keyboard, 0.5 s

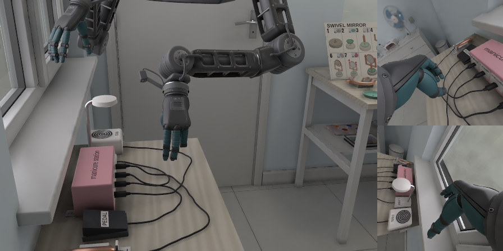R -329 245 1111, 0 100 0, -47 0 -88, 96, tips 15 -12 123, 21 106 124, 4 106 125, -13 107 122. L -47 424 841, -10 100 -1, -17 0 99, 24, tips 15 -27 124, 23 -66 125, 6 -66 125, -10 -40 66. Camera 539, 0 39 92, 100 -1 0

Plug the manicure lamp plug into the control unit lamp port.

L> d14 r7 w3 e1
